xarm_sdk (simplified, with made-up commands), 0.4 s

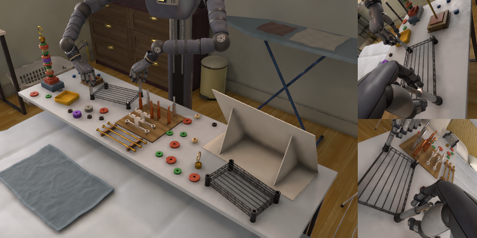R 513 -304 100, 0 0 -100, 28 96 0, 22, tips 15 28 124, 24 65 126, 7 66 125, -10 40 66, -21 39 60. L 408 -61 100, 0 -1 -100, -34 94 -1, 23, tips 15 -28 124, 23 -66 126, 6 -65 125, -9 -40 66, -21 -39 59. Base. Camera 1906 650 982, -78 -26 -57, -31 95 0
right.set_servo_cartesian([512.7, -304.4, 99.7, 179.9, -0.1, 163.8])
right.set_gripper_position(198)
right.move_thumb(14.8, 28.4, 124.0)
right.move_index(24.1, 65.5, 125.7)
right.move_middle(6.6, 66.0, 125.3)
right.move_ring(-9.8, 40.2, 65.8)
right.move_little(-21.4, 39.0, 59.8)
left.set_servo_cartesian([407.9, -60.8, 100.5, -179.6, -0.2, -160.3])
left.set_gripper_position(202)
left.move_thumb(15.3, -27.8, 124.1)
left.move_index(23.2, -65.9, 125.7)
left.move_middle(6.0, -65.3, 124.9)
left.move_ring(-9.5, -40.3, 65.9)
left.move_little(-21.1, -39.0, 59.4)
base.move(0.0, 0.0, 0.0)

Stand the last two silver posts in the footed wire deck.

right.set_servo_cartesian([514.9, -300.1, 145.5, 179.9, -0.1, 163.6])
right.set_gripper_position(246)
right.move_thumb(14.8, 25.5, 125.0)
right.move_index(24.1, 68.5, 125.7)
right.move_middle(6.6, 68.0, 125.3)
right.move_ring(-9.9, 40.5, 66.1)
right.move_little(-21.2, 38.9, 59.8)
left.set_servo_cartesian([414.9, -55.7, 143.8, -179.6, -0.3, -159.1])
left.set_gripper_position(244)
left.move_thumb(15.3, -24.8, 124.1)
left.move_index(23.2, -67.9, 124.7)
left.move_middle(6.0, -68.3, 124.9)
left.move_little(-20.9, -38.9, 59.7)
base.move(-0.1, 0.0, 0.0)
